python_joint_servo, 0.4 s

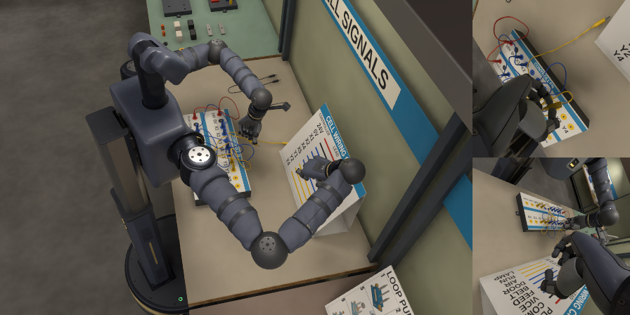R joints 83 89 -71 102 -48 93 81, 387 -391 290, 24 12 -96, -40 92 1, 13, tips 18 27 107, 18 67 107, 7 43 74, -10 40 66, -22 39 60. L joints 85 6 -88 100 -85 99 -19, 363 -76 170, -37 -44 -82, -22 -82 54, 1, tips 18 -34 106, 19 -55 108, 7 -45 62, -10 -43 55, -22 -42 51. Torso joints 749. Base. Camera -223 -896 1385, 33 52 -79, 85 -52 1
right.servo_j([1.455, 1.552, -1.233, 1.781, -0.831, 1.631, 1.409])
right.gripper.move(0.013)
right.move_thumb(0.018, 0.027, 0.107)
right.move_index(0.018, 0.067, 0.107)
right.move_middle(0.007, 0.043, 0.074)
right.move_ring(-0.010, 0.040, 0.066)
right.move_little(-0.022, 0.039, 0.060)
left.servo_j([1.480, 0.110, -1.544, 1.746, -1.480, 1.733, -0.325])
left.gripper.move(0.001)
left.move_thumb(0.018, -0.034, 0.106)
left.move_index(0.019, -0.055, 0.108)
left.move_middle(0.007, -0.045, 0.062)
left.move_ring(-0.010, -0.043, 0.055)
left.move_little(-0.022, -0.042, 0.051)
torso.move(0.749)
base.move(0.000, 0.000, 0.000)

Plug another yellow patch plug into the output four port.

right.move_index(0.017, 0.068, 0.107)
left.servo_j([1.473, 0.025, -1.580, 1.630, -1.247, 1.695, -0.020])
left.move_thumb(0.018, -0.042, 0.103)
left.move_index(0.020, -0.048, 0.103)
left.move_little(-0.021, -0.041, 0.052)
